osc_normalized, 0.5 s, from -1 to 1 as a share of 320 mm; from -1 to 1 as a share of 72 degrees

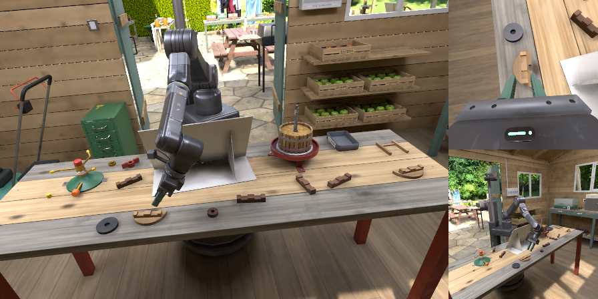R 546 -460 88, -29 -50 -81, -86 52 -1, 31. Base. Camera 1285 -595 663, -76 42 -50, 51 86 -7

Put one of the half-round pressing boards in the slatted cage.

[-0.021, -0.027, -0.085, -0.002, 0.010, 0.000, 0.43, 0.000, 0.000, 0.000]
